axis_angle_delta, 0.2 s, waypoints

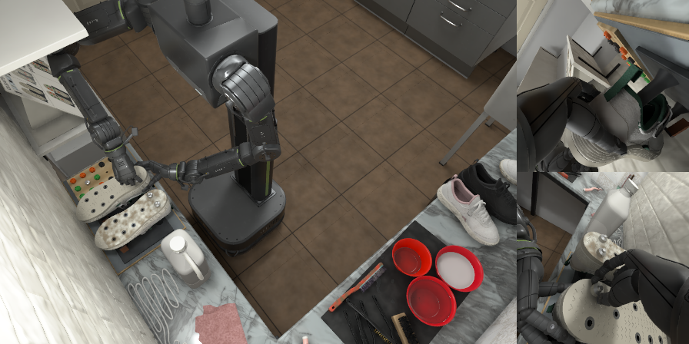R 396 3 184, -6 0 -100, 30 95 -2, 2, tips 2 28 105, 24 47 105, 6 38 58, -9 35 52, -18 34 47. L 390 -29 125, 100 -4 7, 4 100 0, 66, tips 14 7 104, 18 -70 106, 4 -74 106, -10 -75 103, -23 -74 92. Base. Camera 463 710 1271, -32 -37 -87, -76 65 0

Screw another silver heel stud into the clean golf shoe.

right position: 0.0 0.0 0.0; rotation: 0.93 0.28 0.22 0.1; gripper: 0.0; thumb: 1.2 0.9 -0.1; index: -0.5 -0.9 -0.3; middle: 0.0 0.0 0.0; ring: 0.0 0.0 0.0; little: 0.0 0.0 0.0
left position: 0.1 0.0 0.0; rotation: 0.95 0.04 -0.30 0.1; gripper: 5.1; thumb: -0.3 -3.3 0.2; index: 0.0 2.0 -0.3; middle: 0.1 1.5 -0.3; ring: 0.0 0.4 0.0; little: 0.0 0.0 0.0
base: 0.0 0.0 0.0
